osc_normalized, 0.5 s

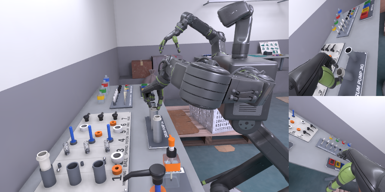R 328 -344 334, 0 0 -100, 100 0 0, 96, tips 15 -12 123, 21 106 124, 4 106 125, -13 107 122, -28 104 102. L 394 95 121, 0 -2 -100, -86 52 -1, 18, tips 15 -24 124, 15 -70 125, 6 -45 65, -10 -41 58, -21 -41 53. Base. Camera 313 822 413, 16 -94 -31, -99 -15 -4

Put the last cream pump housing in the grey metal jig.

[-0.001, 0.000, 0.000, 0.000, 0.000, 0.000, -1.00, 0.000, 0.000, 0.000, 0.000, 0.000, 0.000, 0.000, 0.000, 0.000, 0.000, 0.000, 0.000, 0.000, 0.000, 0.000, 0.260, 0.333, 0.188, 0.001, 0.000, 0.209, 0.51, 0.000, 0.000, 0.000, 0.000, 0.000, 0.000, 0.000, 0.006, 0.041, 0.001, 0.006, 0.021, -0.001, 0.001, 0.016, 0.000, 0.000, 0.000]
